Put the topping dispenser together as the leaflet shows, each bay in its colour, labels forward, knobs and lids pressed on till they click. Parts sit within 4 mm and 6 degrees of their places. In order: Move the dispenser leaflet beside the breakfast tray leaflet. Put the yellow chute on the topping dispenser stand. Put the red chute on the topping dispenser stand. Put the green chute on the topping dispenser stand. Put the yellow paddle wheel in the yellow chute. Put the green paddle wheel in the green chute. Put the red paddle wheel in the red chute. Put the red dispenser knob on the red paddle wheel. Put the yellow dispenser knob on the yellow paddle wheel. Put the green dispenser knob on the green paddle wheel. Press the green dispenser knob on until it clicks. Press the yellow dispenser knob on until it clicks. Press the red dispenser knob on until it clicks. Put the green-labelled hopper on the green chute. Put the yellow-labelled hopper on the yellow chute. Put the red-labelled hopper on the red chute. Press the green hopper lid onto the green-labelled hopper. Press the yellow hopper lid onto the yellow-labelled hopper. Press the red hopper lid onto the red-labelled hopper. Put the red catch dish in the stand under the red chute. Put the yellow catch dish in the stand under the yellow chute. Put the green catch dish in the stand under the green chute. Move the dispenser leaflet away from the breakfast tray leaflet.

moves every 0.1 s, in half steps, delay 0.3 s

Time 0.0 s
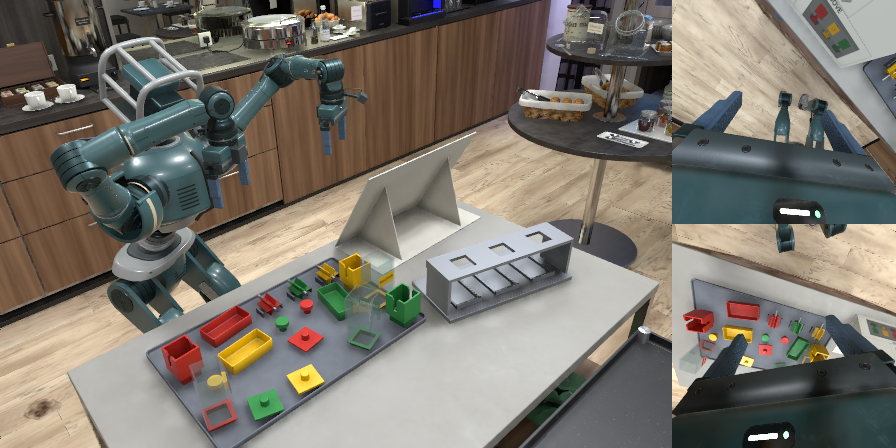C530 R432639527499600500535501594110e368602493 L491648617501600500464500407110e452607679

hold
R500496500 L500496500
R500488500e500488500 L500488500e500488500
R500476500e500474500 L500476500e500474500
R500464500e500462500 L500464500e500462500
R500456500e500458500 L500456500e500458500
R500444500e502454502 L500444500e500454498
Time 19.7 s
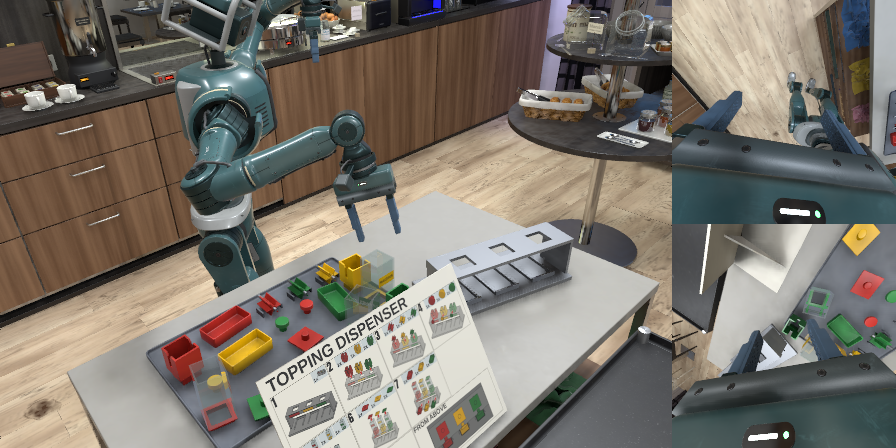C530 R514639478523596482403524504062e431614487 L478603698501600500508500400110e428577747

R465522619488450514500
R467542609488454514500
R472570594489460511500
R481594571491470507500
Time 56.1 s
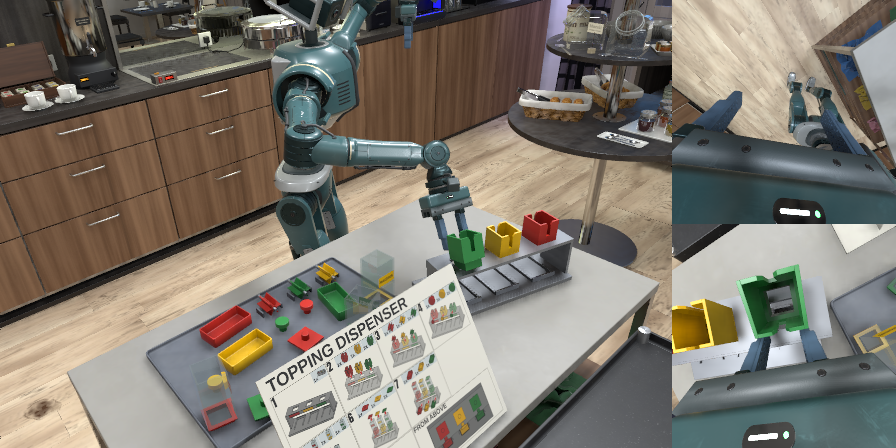C530 R561673514521587455409500459038e475614534 L558603728501600500481500402110e522577788

R500500500500500500495
R500500500500500500495
R500500500500500500495
R500500500500500500495
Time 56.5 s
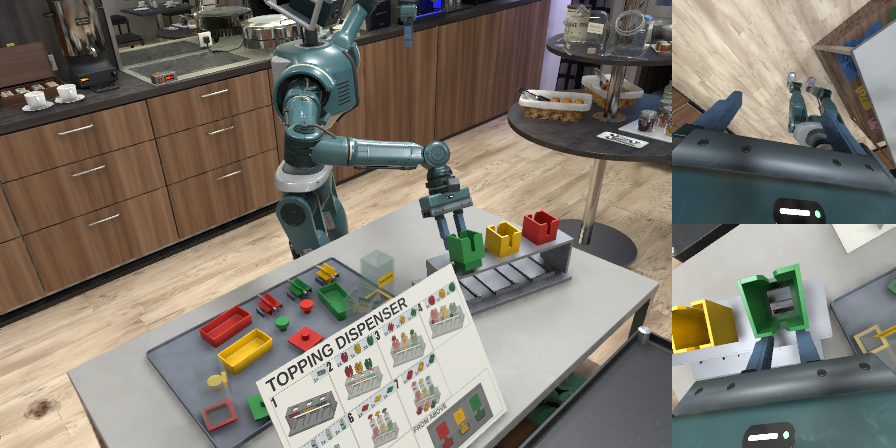C530 R561673513521587455409500459028e475614534 L558603728501600500481500402110e522577788

R500500500500500500495
R500500500500500500495
R500500500500500500495
R500500500500500500495
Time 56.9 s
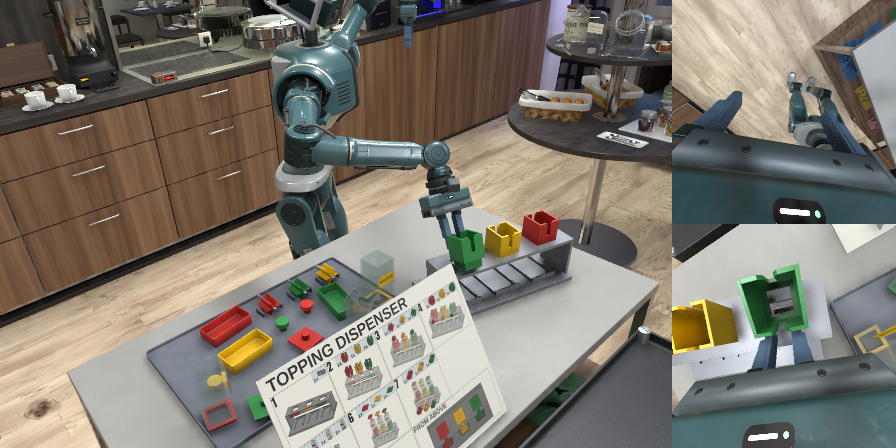C530 R561673513521587455409500459018e475614534 L558603728501600500481500402110e522577788

R500500500500500500496
R500500500500500500497
R500500500500500500497
hold
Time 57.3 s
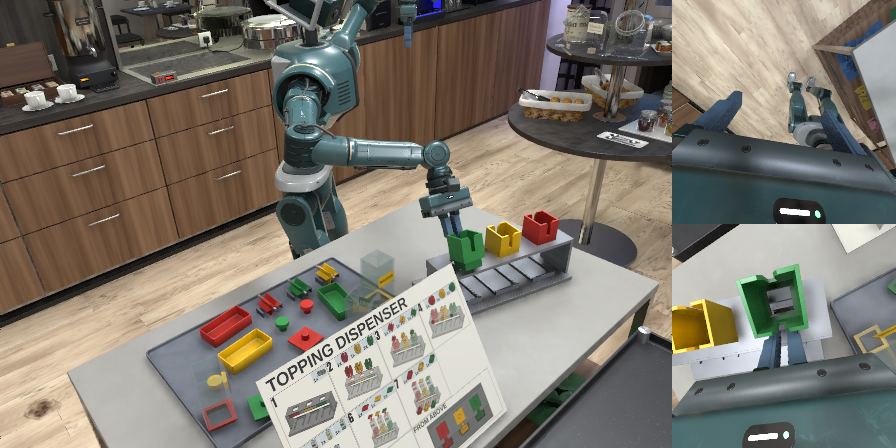C530 R561673513521587455409500459008e475614534 L558603728501600500481500402110e522577788

R500500500498500498500
R499500504494500497500
R497500506489500495500
R497500506487500496500
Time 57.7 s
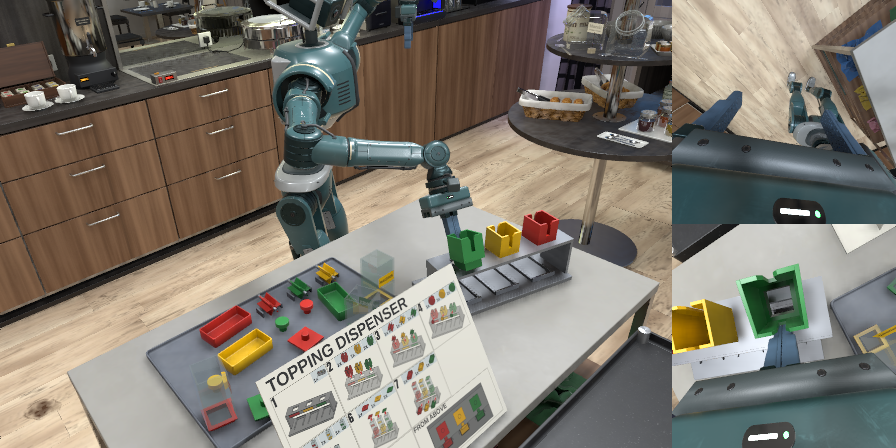C530 R561673513521587455409500459000e475614534 L558603728501600500481500402110e522577788

R497500506487500496500
R497502506487500496500
R497502506487500496500
R495500507487500494500
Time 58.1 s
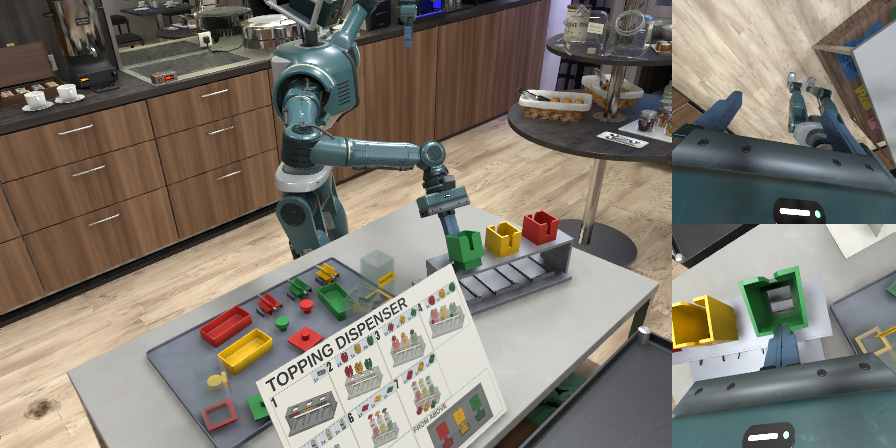C530 R561673515523583449409500459000e474614534 L558603728501600500481500402110e522577788

R497500506487500494500
R497500508487500494500
R497500508487500496500
R495500509485500496500
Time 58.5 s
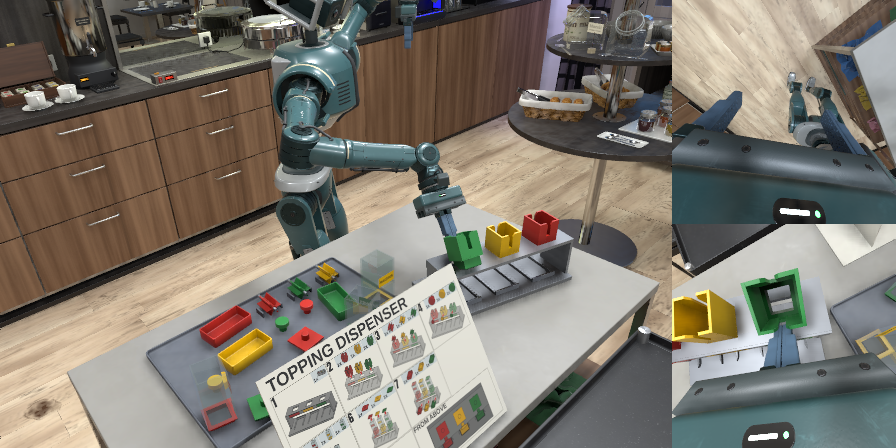C530 R560673516527576441409500459000e473615534 L558603728501600500481500402110e522577788

R497500506489500495500
hold
R500500500498500500500
hold
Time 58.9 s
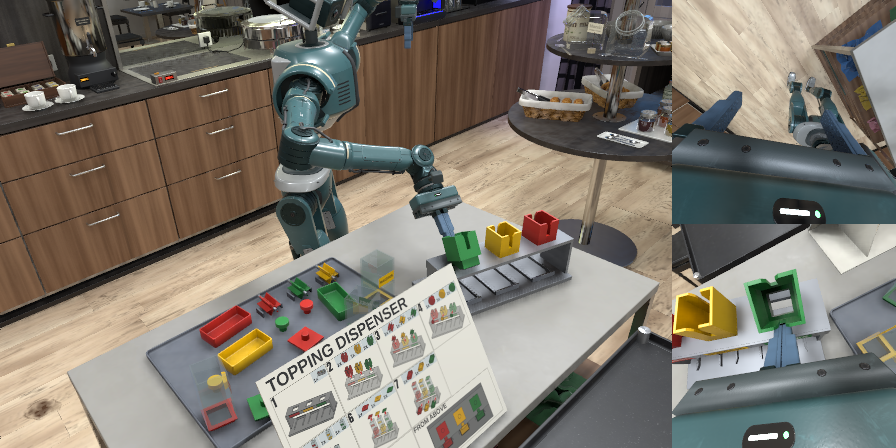C530 R559673518530569434409500459000e473615534 L558603728501600500481500402110e522577788

hold
R498498502
R499496504500500500540
R498496502500500500540
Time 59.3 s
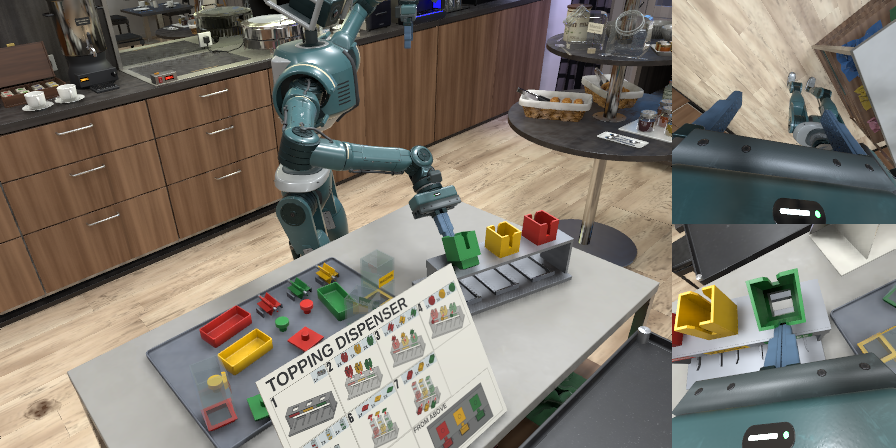C530 R559673518530568433409500459000e473615534 L558603728501600500481500402110e522577788

R500500500500500500540
R500500500500500500540
R500500500500500500540
R500500500500500500540
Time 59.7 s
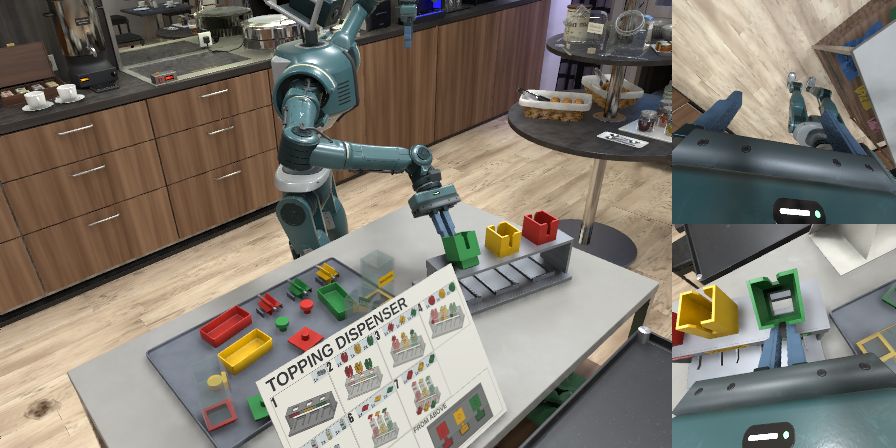C530 R559672518530568433409499459014e473615534 L558603728501600500481500402110e522577788

R500500500500500500536
hold
hold
hold
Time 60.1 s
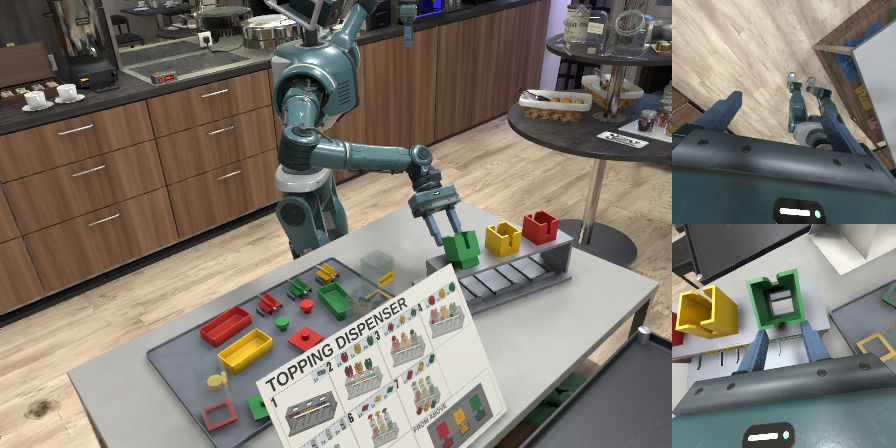C530 R559672518530568433409499459050e472615534 L558603728501600500481500402110e522577788

hold
R503496492
R508492481
R511488474500502500500
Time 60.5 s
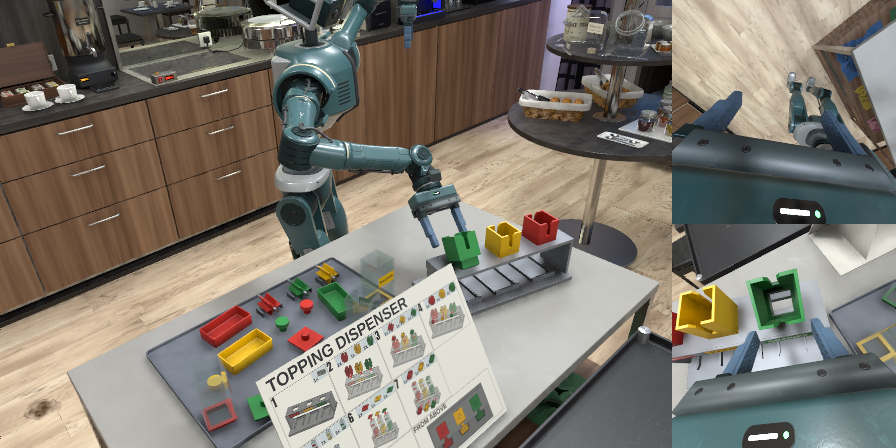C530 R559672518530568433409499459072e472615534 L558603728501600500481500402110e522577788

R511488472
R509488477
R507488479
R506492483500500498500
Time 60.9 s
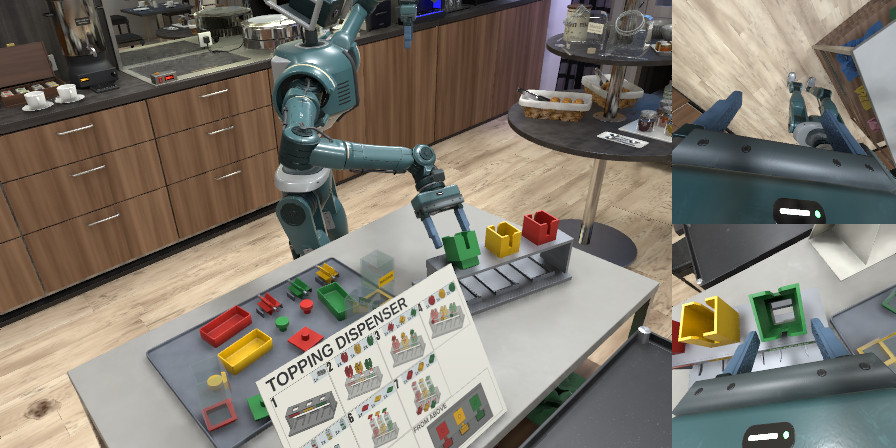C530 R560671515529568433409499459072e473615534 L558603728501600500481500402110e522577788

R503496490
hold
hold
R500500500500500500495
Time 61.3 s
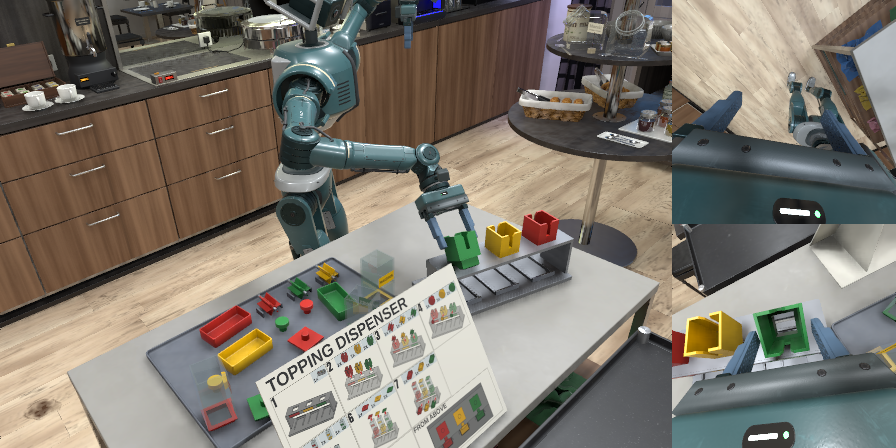C530 R562669511530568433409500459072e473615534 L558603728501600500481500402110e522577788

hold
hold
R500500500500500500495
hold
R500500500500500500495
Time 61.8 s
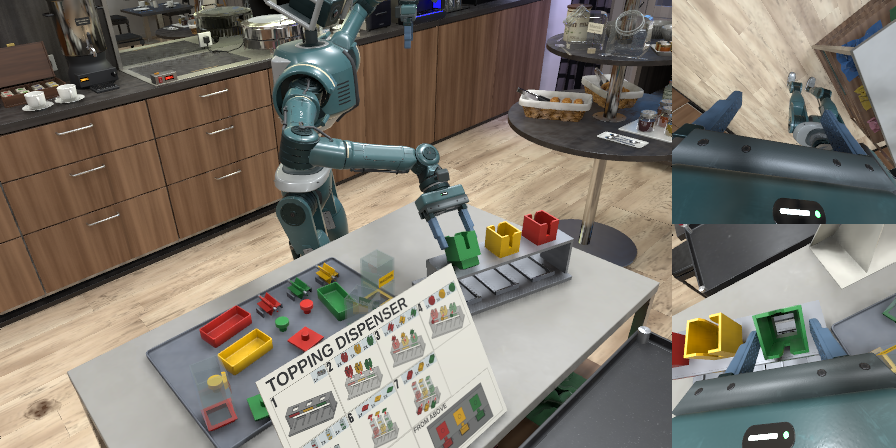C530 R562669510530568433409500459067e473615534 L558603728501600500481500402110e522577788

hold
R500500500500500500495
hold
hold
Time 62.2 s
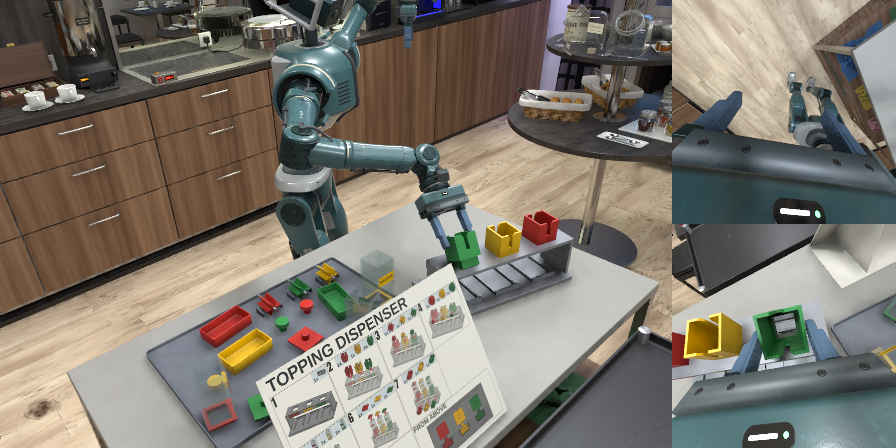C530 R562669510530568433409500459057e473615534 L558603728501600500481500402110e522577788

hold
R500500500500500500495
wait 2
R501492496513500506500
R503484494528502513500
R503482492534502516500
R503486494534500516500
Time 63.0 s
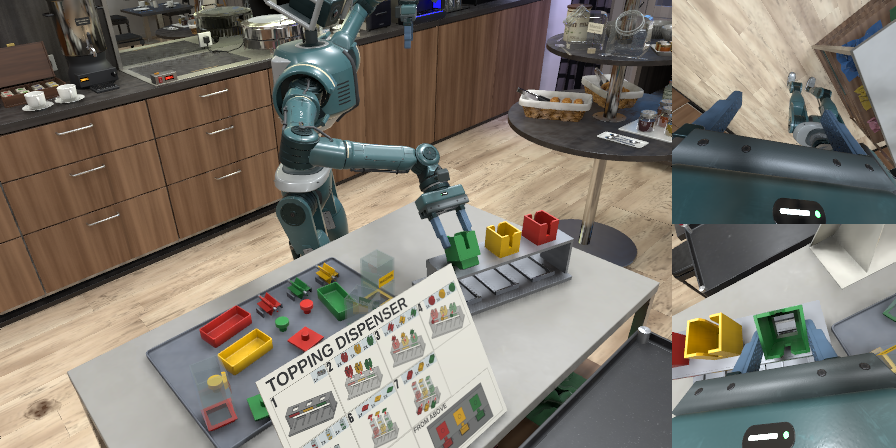C530 R562669510530568433409500459055e473615534 L558603728501600500481500402110e522577788

R501488494534500514500
R501488496534500514500
R503488496530500514500
R504492498526500513500
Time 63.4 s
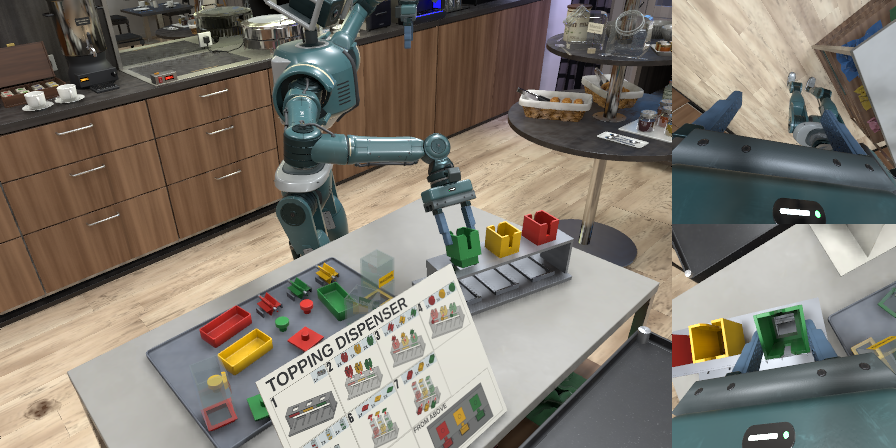C530 R563666509522584450408499460055e476614534 L558603728501600500481500402110e522577788

R502494498517500508500
R500496498508500503500
hold
R500500500502500500500
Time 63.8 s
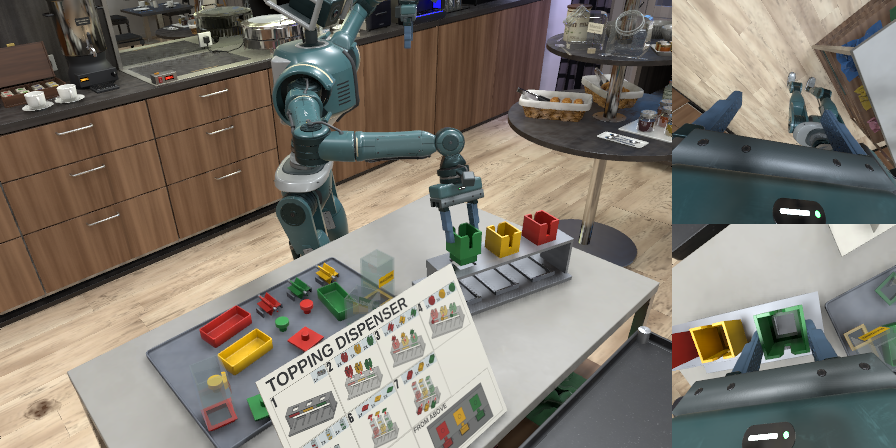C530 R563664508512594469409499459055e482613535 L558603728501600500481500402110e522577788

hold
hold
hold
R502506500
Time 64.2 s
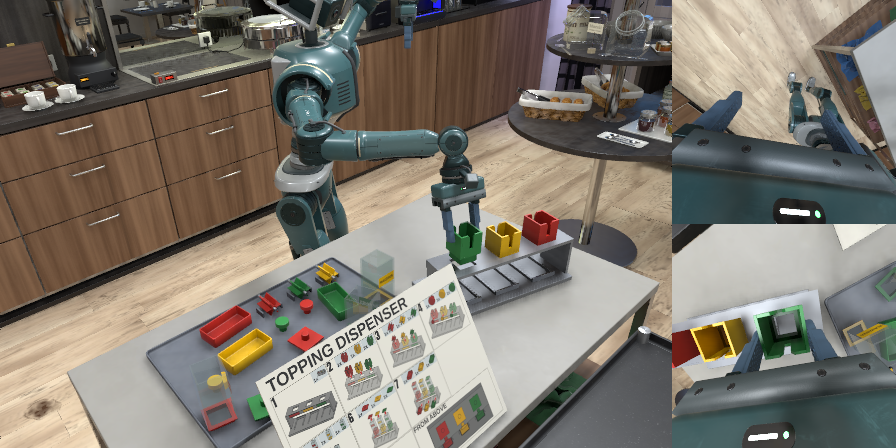C530 R563663508511596474409499459055e483613535 L558603728501600500481500402110e522577788

R502514500500500502500
R502522500
R500524500
R500526500
